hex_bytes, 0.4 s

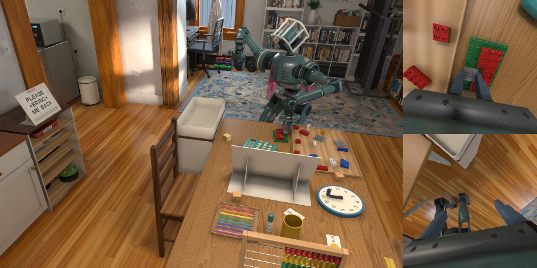R 303 714 2353, 0 100 0, -61 0 79, 110. L 594 973 1782, 1 100 0, -99 1 16, 25. Base. Camera 1768, 1 49 87, 100 -1 0

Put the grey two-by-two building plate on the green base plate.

8008008008008008000008037F28D3800800800E0A800800800
